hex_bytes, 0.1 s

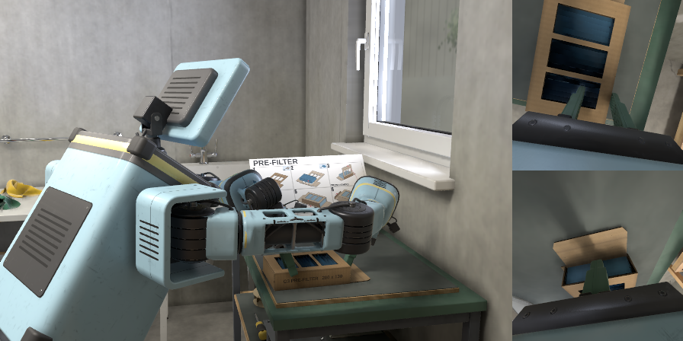R 246 482 1267, -36 93 -6, 20 1 -98, 0. L 82 467 1192, 32 94 8, 20 2 -98, 46. Base. Camera 1294, 0 17 98, 100 1 0

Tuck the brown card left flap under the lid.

800800800800800800FFF8008008008008008009E0800800800
